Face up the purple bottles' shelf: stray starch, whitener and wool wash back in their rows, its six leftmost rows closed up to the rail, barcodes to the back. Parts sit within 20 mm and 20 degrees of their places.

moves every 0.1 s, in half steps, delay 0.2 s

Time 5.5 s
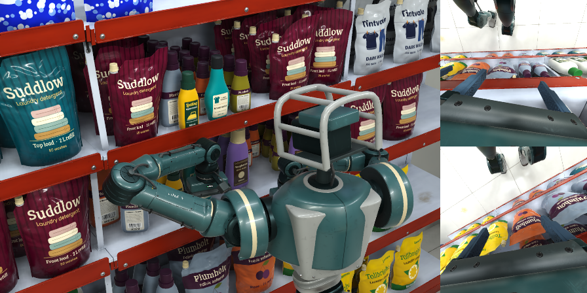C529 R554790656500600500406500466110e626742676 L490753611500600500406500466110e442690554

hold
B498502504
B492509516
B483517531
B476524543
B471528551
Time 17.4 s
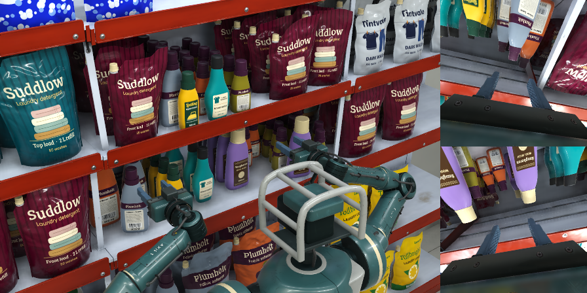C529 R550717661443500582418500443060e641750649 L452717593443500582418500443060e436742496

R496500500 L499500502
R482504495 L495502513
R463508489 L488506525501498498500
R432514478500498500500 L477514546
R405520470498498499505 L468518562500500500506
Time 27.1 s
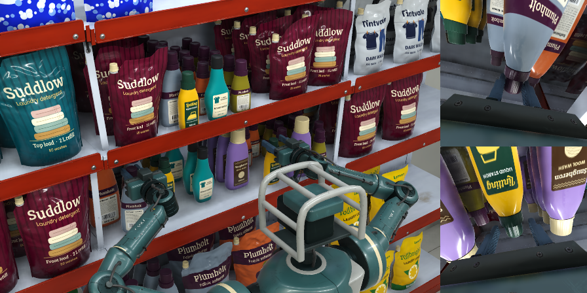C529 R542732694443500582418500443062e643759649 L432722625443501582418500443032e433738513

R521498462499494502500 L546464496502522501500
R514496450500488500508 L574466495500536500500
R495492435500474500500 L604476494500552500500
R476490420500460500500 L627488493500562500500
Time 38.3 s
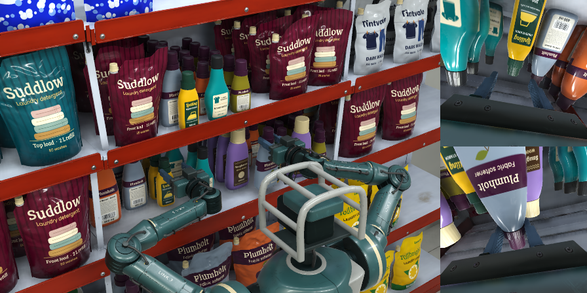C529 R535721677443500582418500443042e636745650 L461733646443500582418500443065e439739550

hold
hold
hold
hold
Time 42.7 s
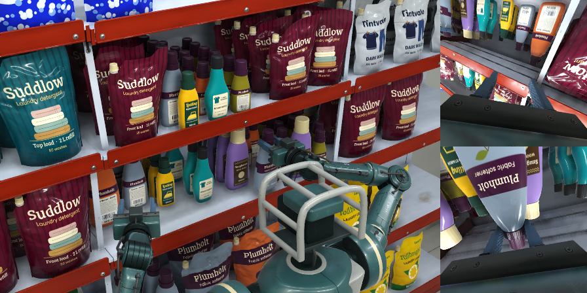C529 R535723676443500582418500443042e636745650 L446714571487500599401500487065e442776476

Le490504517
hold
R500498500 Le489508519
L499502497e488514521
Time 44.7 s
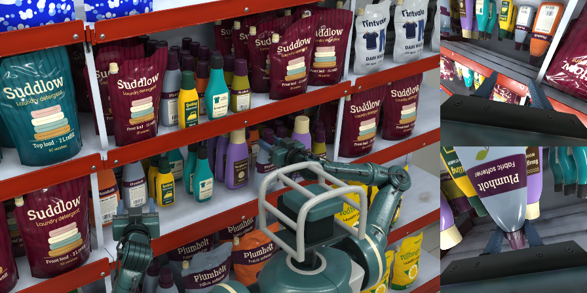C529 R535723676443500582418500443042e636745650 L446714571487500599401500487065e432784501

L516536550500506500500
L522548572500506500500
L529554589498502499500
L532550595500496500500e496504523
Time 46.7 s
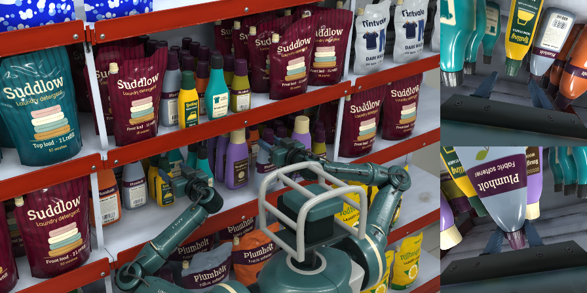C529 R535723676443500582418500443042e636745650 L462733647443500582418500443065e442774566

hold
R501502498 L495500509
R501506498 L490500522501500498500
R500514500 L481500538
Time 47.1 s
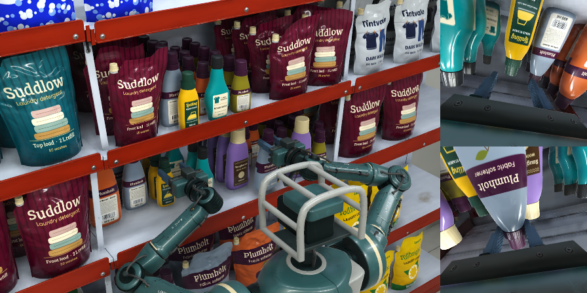C529 R535723676443500582418500443042e636745650 L461733647443500582418500443065e442774566

R502518501500502500500 L473500549500502500500
R503518499 L471500548
R501514498 L474498538
R501510498 L482498524e503496504
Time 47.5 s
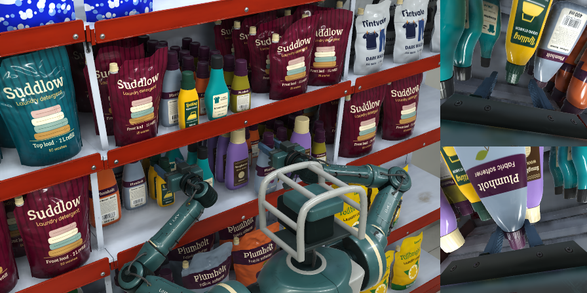C529 R536727676444500583417500444042e637747651 L456733657443500582418500443065e443775567

R500504500 L490498515e498492499
R500500500 L494500506
hold
L499502502
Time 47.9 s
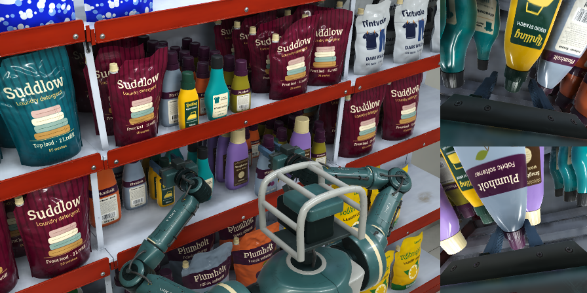C529 R536728676444500583417500444042e637748651 L454733661443500582418500443065e443774568

R500502500500500500522 L500500500500500500460
L500500500500500500460
L500500500500500500460
R500500500 L500500500500500500460
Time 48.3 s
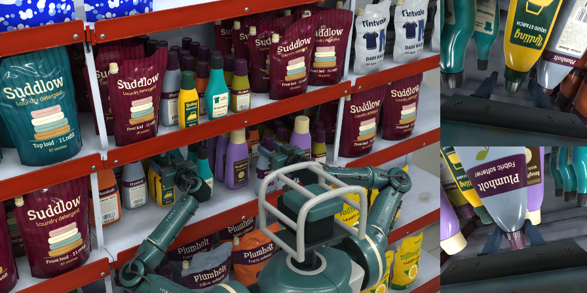C529 R536728676444500583417500444056e637748651 L454733661443500582418500443056e443774568

L500500500500500500460
L500500500500500500462
hold
hold
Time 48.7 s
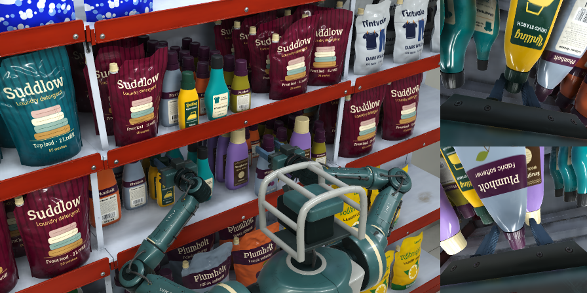C529 R536728676444500583417500444064e637748651 L454733661443500582418500443031e443774568

hold
hold
hold
hold
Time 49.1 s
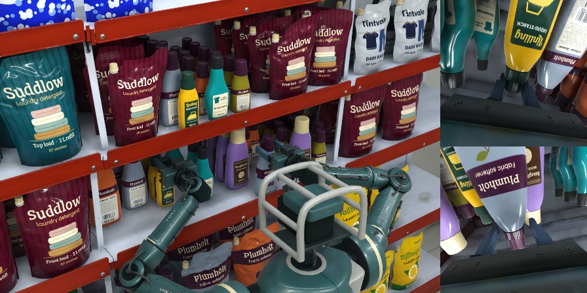C529 R536728676444500583417500444064e637748651 L454733661443500582418500443031e443774568

R500502500
hold
hold
L500500500
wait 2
R507496492 L501488498
R514492478 L503474495
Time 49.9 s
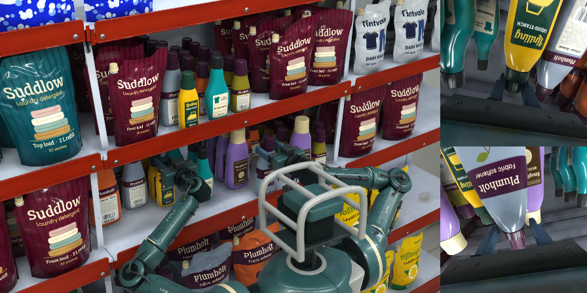C529 R536728676444500583417500444064e637748651 L454733661443500582418500443031e443774568

R515486456 L511464483
R510482437 L520464472
R486484430e468456505 L517476461
R458488431500498500500e435442510 L506490453
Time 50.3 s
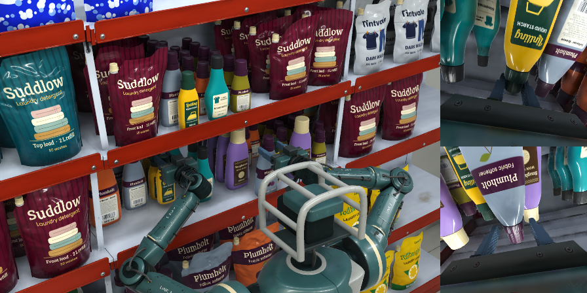C529 R538726670444500583417500444064e637745650 L455728659443500582418500443031e444771569

R427494430e398430515 L479498436500498500500
R407496428e371426511 L452500417
R397498427500498500500e358430497 L432500403500498500500
R395498426e358440483 L422500402
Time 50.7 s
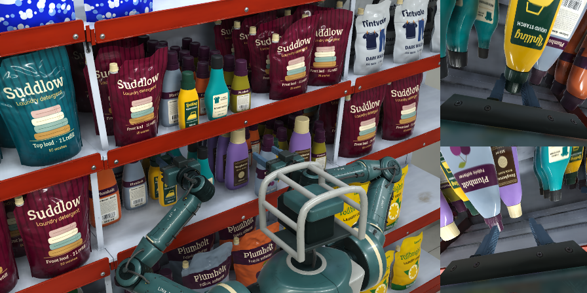C529 R528724655443500582418500443064e617731652 L454726647443500582418500443031e438772560

R397500427e362450469 L418498404501496498500
R395500426500498500500e367462459 L418498409
R395500430e377474455 L428498419
R395502437500496500500e388484450 L439498432501498503500
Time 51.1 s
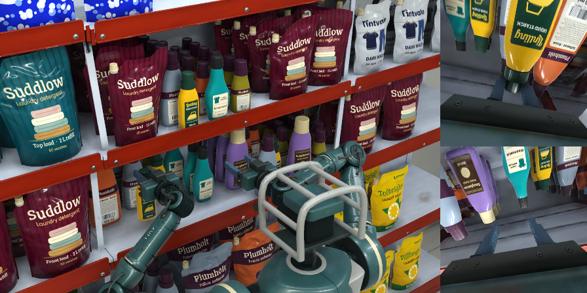C529 R505724639442500582418500442064e587720646 L437726626441501581419501441031e430776538

R400506463e410496457 L457498453
R406508489 L474498472500498500500
R412512527 L489498487
R416516556
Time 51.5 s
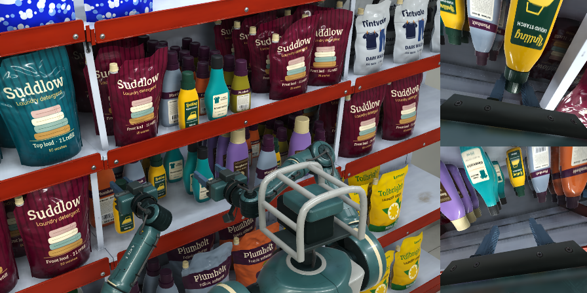C529 R483725628442500581419500442064e567719637 L425726614440500580420500440031e428777523

R423520581e479530513 L500500500
R428522593e487530516
R441520591503498499500e489532517
R450518578e488530514
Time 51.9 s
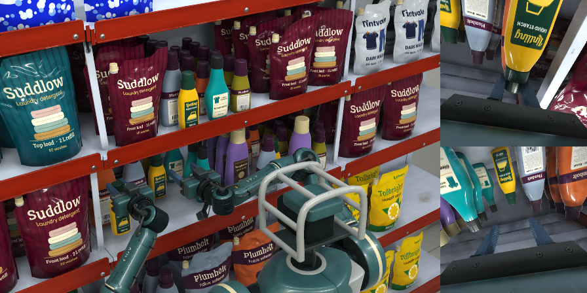C529 R466728641441500581419500441064e560725638 L425726613440500580420500440031e428777522

R466512554e491520509
R479508534
R492502518
R498502508
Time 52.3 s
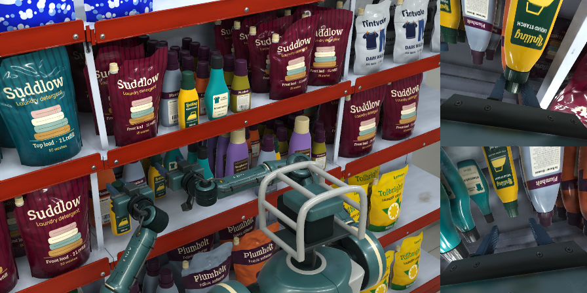C529 R456732655441499581419500441064e558730640 L425726613440500580420500440031e428777522

hold
hold
R493500512 L499504502
R484502525497500501500 L496510503
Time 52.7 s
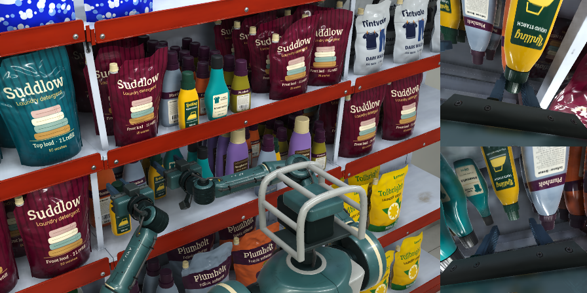C529 R455732656441499581419501441064e558730640 L425726613440500580420500440031e428777522

R472502542 L495520504
R466500550500498500500 L496524503
R469502547e486512497 L499522502
R475502537 L500518500
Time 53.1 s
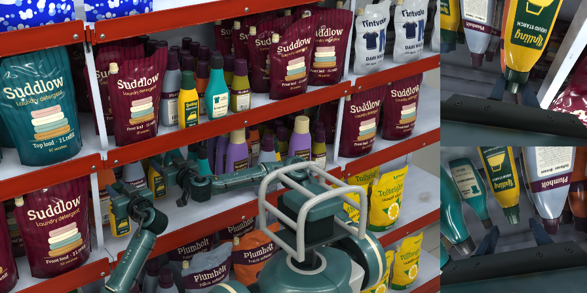C529 R451732663441500581419500441064e555734640 L424729613440500580420500440031e428779520

R482500524 L500514500
R490500515 L500508500
R496500507
hold
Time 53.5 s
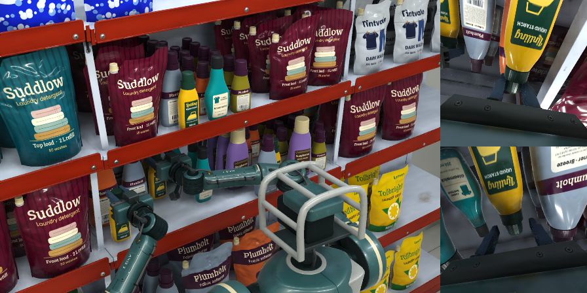C529 R446732670440500580420500440064e553735639 L424733613440500580420500440031e428780518

L500502500
R500500500500500500460 L500502500500500500531
R500500500500500500460
R500500500500500500460
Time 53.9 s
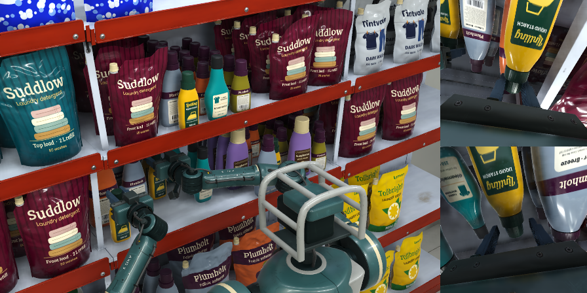C529 R445732670440500580420500440064e553736639 L424733613440500580420500440031e428780518

R500498500500500500460
R500498500500500500460
R500500500500500500464
hold
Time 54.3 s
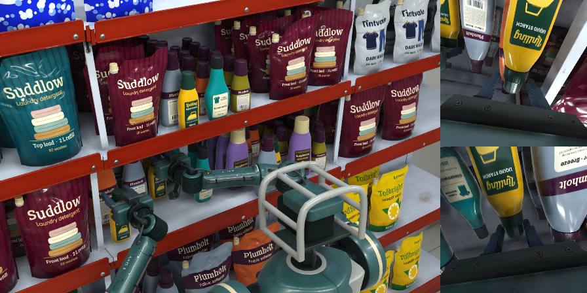C529 R445732670440500580420500440032e553736639 L424733613440500580420500440062e428781518

hold
hold
hold
R503488495 L509500487
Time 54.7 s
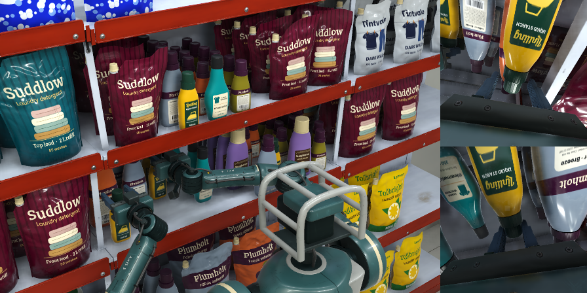C529 R445732670440500580420500440031e553736639 L424733613440500580420500440062e428781518

R511474483 L521500475
R531462456 L528498465
R550466430e532460500 L536498467
R563476416e536458497 L551496490500502500500
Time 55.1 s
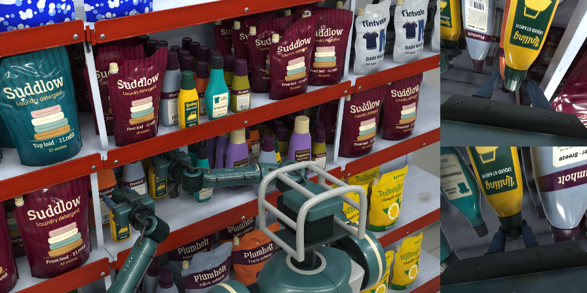C529 R447729668440500580420500440031e555733639 L426733610440500580420500440062e428780515

R567488416e535464499 L565492518500502500488e495488566
R579494436e544472508 L583490548e502480613
R592492462e558476519 L598486566499502502500
R611492489499502502500e581482531 L604486576
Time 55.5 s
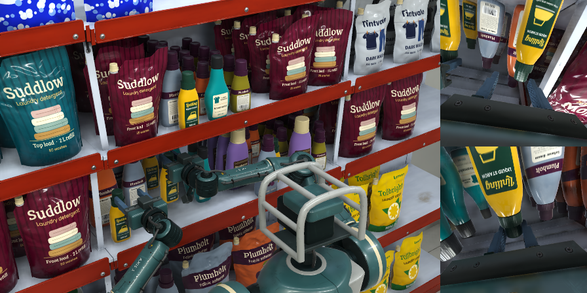C529 R460725651440500580420500440031e563725640 L438732610441500581419501441057e428777528

R626490508e600488537 L602484579500502500500
R634488517500504500500e615496536 L595486580
R637490521e620504530 L584486579500502500500
R634490522e627510522 L554490568
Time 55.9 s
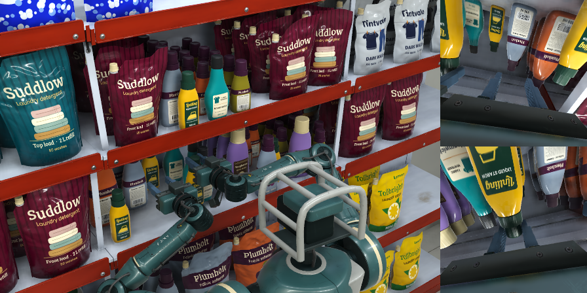C529 R485724649440500580420500440031e584723647 L460729626442500582418500442050e436770557

R634490522e632520514 L524494556500504500500
R633490519500504500500e634530506 L493498551500510500500
R629492519e632540497 L474500552500520500500
R614492517e618544490 L464500558500538500500
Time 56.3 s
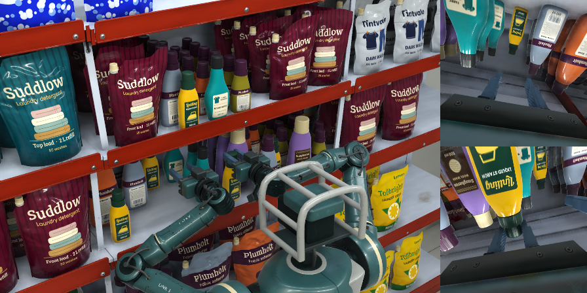C529 R513722653441501581419500441031e611727651 L470727640444500583417500444050e442767567

R592494515e599544486 L463502562500554500500
R565496511502502501500e570534486 L464500565500562500500
R540496506 L469498568501564498500
R519498503 L477496579503554499500
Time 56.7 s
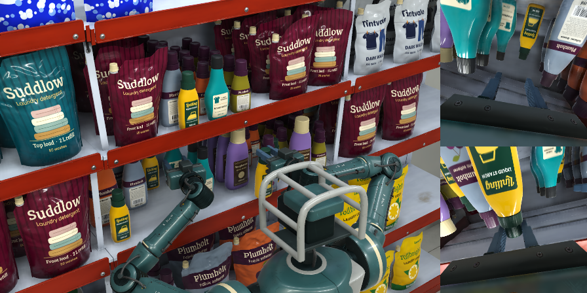C529 R536721656442501582418500442031e633735648 L463727653471501596404500471050e437774557

L484496587503540499500
L495496588503526499500
L499496577503514499500
L501498556
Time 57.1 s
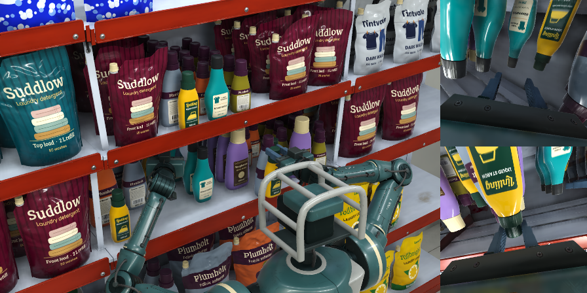C529 R539721657443500582418500443031e635737648 L459727671505501600400500505050e438772560

L501500535
L500500516
hold
hold
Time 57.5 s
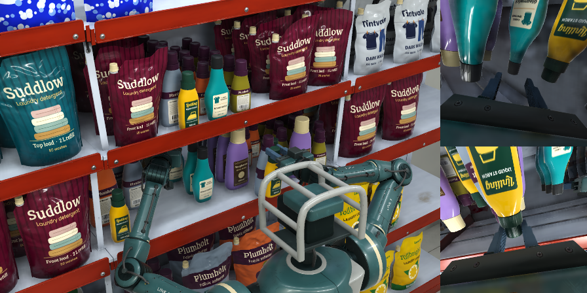C529 R539721657443500582418500443031e635737648 L459727682509500600400500509050e442770566

hold
L502500513
L502500529
L506500547
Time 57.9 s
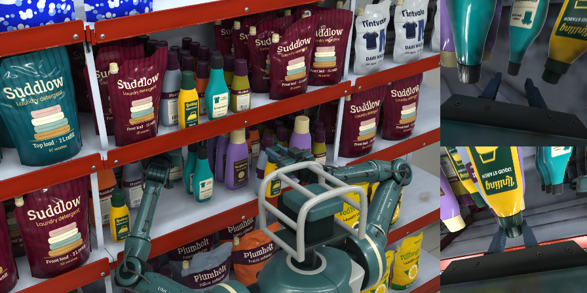C529 R539721657443500582418500443031e635737648 L459727682509500600400500509050e443770567

L506500556
L505500553
L504500543
L502498529
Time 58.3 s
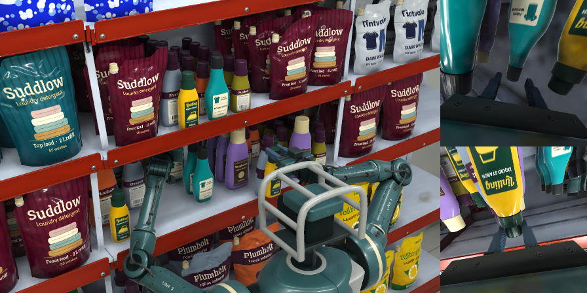C529 R539721657443500582418500443031e635737648 L461727692509500600400500509050e449766575

L500500516
L499500506
hold
hold
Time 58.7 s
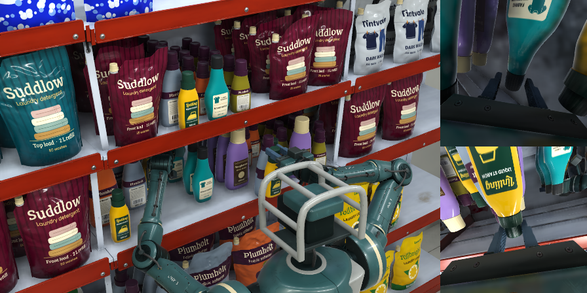C529 R539721657443500582418500443031e635737648 L461727698509500600400500509050e452765578

L500498500502500501460
L500500500502500501460
L500500500500500500460
L500500500498500499460
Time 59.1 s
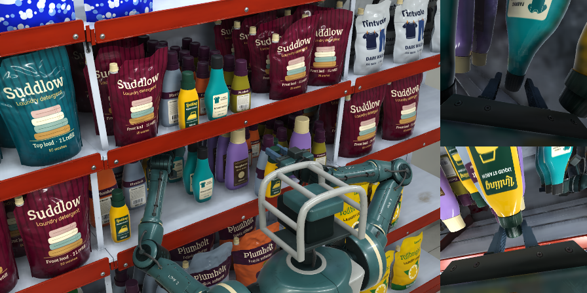C529 R539721657443500582418500443031e635737648 L461727698509500600400500509044e452765578

hold
hold
hold
hold
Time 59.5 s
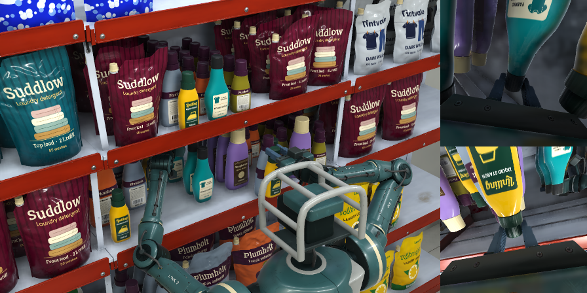C529 R539721657443500582418500443031e635737648 L461727698509500600400500509032e453765578

L499486493
L500474479
L498462446e467492465
L494468416e447502443
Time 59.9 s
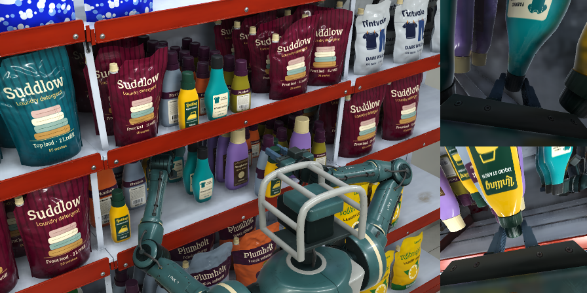C529 R539721657443500582418500443031e635737648 L461726697509501600400500509032e452764577

L490478389
L493490377
L499496383502492501500
L504498397500480500500
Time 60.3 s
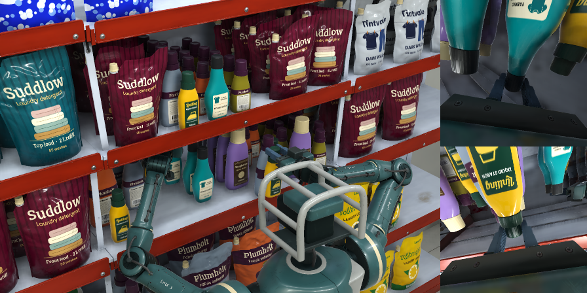C529 R539721657443500582418500443031e635737648 L459720678509500600400500509032e439766562

L515500415500464500500
L523500426499450502500
L527498435500440500500
L530496441501436498500
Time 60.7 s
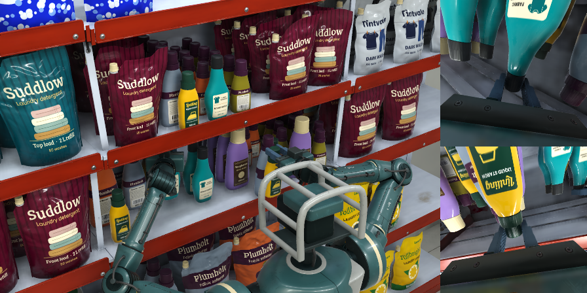C529 R539721657443500582418500443031e635737648 L461720657489500599401499489032e435768555

L527496451503444499500
L522496460502458501500
L518498476500476500500
L523498492500496500500
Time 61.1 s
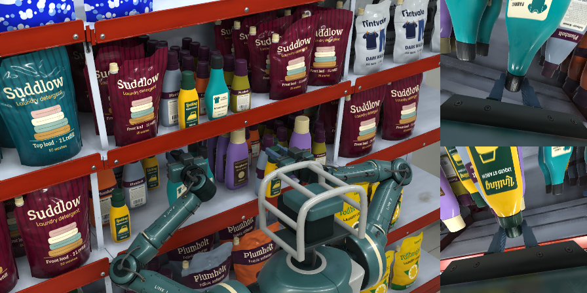C529 R539721657443500582418500443031e635737648 L466720646451500587413500451032e441761564

L538498514500516500500e505500507
L556500531500532500500e505508507
L573500545500544500500e508512511
L581500552502548501500
